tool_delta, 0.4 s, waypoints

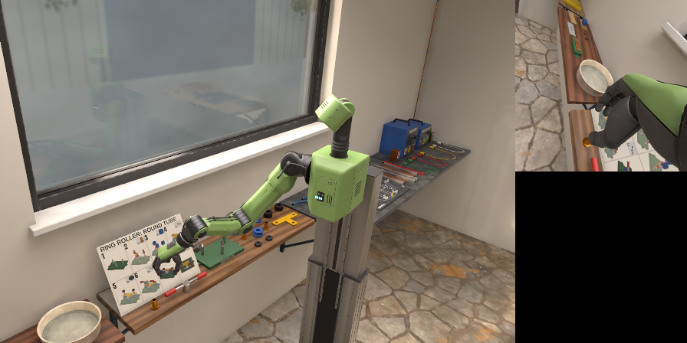R -296 987 1277, -5 100 7, -98 -4 -20, 36, tips 15 21 124, 24 72 125, 6 73 125, -10 40 66. Base. Camera 1243, 2 40 92, 100 -5 0

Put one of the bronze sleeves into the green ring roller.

R430550623506501523499t500500500m500499500r500500500 B500500500
